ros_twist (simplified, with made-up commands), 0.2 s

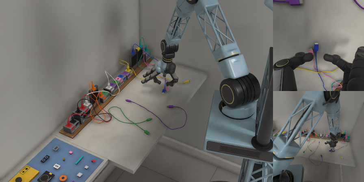R 496 -432 872, 10 0 -99, 99 5 10, 30, tips 0 -28 158, 30 123 159, 0 25 160, -30 125 157. Base. Camera 116 1435 2290, 22 -76 -61, -96 -27 -2

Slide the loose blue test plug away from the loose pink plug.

twist: {linear: {x: -0.010, y: 0.033, z: -0.066}, angular: {x: 0.00, y: 0.00, z: -0.04}}
gripper: {position: 0.030}
thumb: {thumb_x: 0.000, thumb_y: 0.000, thumb_z: 0.000}
index: {index_x: 0.000, index_y: 0.000, index_z: 0.000}
middle: {middle_x: 0.000, middle_y: 0.000, middle_z: 0.000}
ring: {ring_x: 0.000, ring_y: 0.000, ring_z: 0.000}
cmd_vel: {linear: {x: 0.000, y: 0.000}, angular: {z: 0.00}}
